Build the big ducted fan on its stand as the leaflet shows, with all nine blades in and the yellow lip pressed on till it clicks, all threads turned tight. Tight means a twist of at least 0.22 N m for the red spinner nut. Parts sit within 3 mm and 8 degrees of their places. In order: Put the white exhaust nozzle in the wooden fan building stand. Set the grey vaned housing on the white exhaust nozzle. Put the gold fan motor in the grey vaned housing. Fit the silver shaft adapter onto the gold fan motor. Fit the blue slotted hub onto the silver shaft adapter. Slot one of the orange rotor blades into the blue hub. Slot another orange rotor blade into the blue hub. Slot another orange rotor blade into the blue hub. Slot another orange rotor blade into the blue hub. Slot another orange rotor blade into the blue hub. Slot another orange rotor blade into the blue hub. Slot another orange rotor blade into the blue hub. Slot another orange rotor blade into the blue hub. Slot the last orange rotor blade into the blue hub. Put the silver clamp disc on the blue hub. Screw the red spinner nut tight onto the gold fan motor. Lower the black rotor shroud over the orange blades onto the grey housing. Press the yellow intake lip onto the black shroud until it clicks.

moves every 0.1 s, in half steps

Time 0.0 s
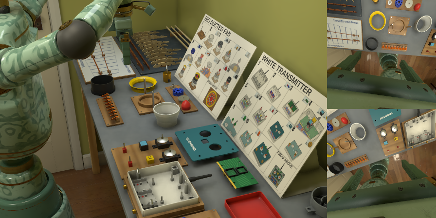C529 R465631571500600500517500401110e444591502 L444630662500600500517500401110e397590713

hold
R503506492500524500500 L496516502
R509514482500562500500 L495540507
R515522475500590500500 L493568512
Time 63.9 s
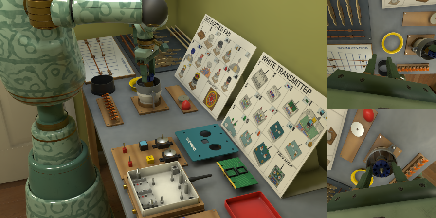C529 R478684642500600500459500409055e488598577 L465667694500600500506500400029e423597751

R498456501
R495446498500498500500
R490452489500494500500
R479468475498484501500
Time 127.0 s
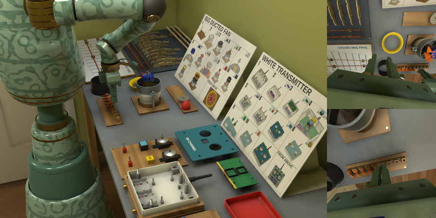C529 R445698625499600500529500404005e487597588 L465667694500600500506500400029e423597751

R528440516498496501500
R541430520498494501500
R548424526500494500500
R554422529500494500500
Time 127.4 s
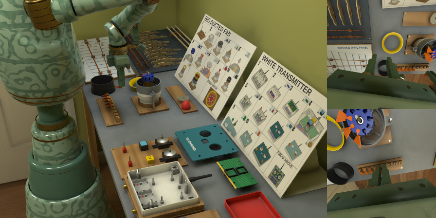C529 R454682630499600499533500406005e486583585 L465667694500600500506500400029e423597751

R559428529500492500500
R561450530500492500500
R559476529500494500500
R559494529500494500500
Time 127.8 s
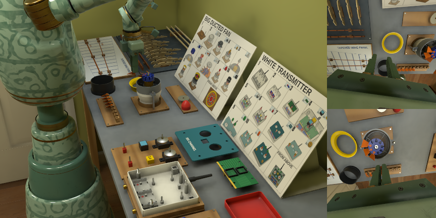C529 R467673637499600499538500408005e485574582 L464667694500600500506500400029e423597751

R558504528500492500500
R540514518
R520518508
R505514502501498497500
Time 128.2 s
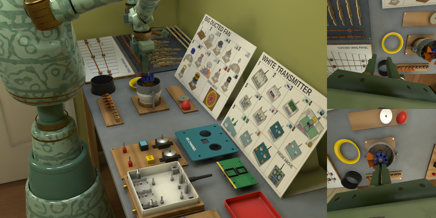C529 R474676640499600499541500409005e485577584 L465667694500600500506500400029e423597751

hold
hold
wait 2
R500500500
R500504500
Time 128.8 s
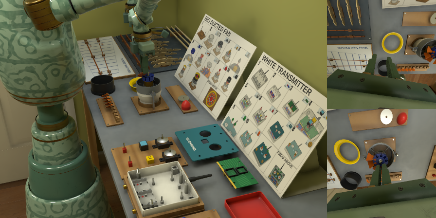C529 R474677640500600499542500409005e485577584 L465667694500600500506500400029e423597751

R499508498
R499508498
R498508501
R498508501
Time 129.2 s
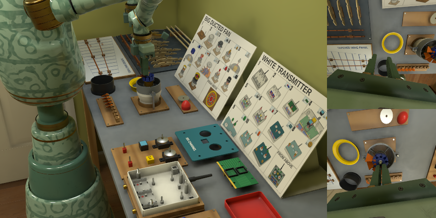C529 R474679640500600499542500409005e486578585 L465667694500600500506500400029e423597751

R500506500
R500506500
R498504501500516500500
R497502504500542500500
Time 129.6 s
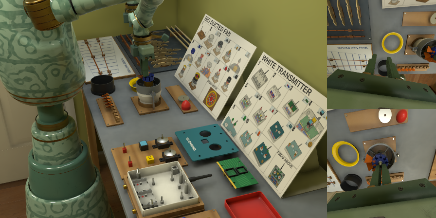C529 R474680641500600499534499406005e486579585 L465667694500600500506500400029e423597751

R498500505500562500500
R498500505500568500500
R499500507500568500500
R500500509502568499500
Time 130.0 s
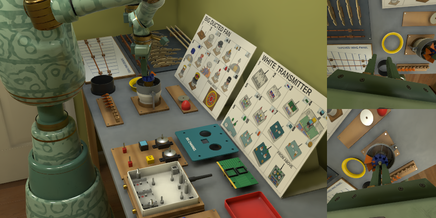C529 R474680642499600499485499401005e486582585 L465667694500600500506500400029e423597751

R500500504499552498500
R499498503500526500500
hold
hold
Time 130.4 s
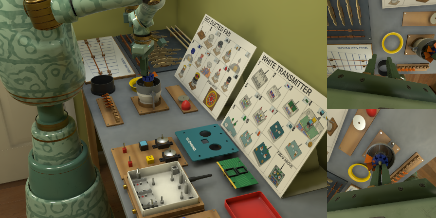C529 R474680643499600500467499405005e486583585 L465667694500600500506500400029e423597751

hold
R499500498499500498510
R499500498499500498505
hold
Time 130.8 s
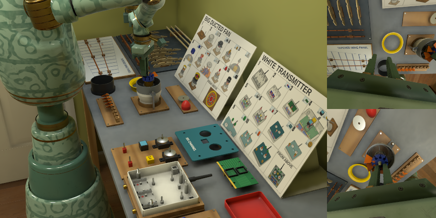C529 R474680643500600499467499405010e486583585 L465667694500600500506500400029e423597751

hold
R498486501
R498466501
R492458497500496500500
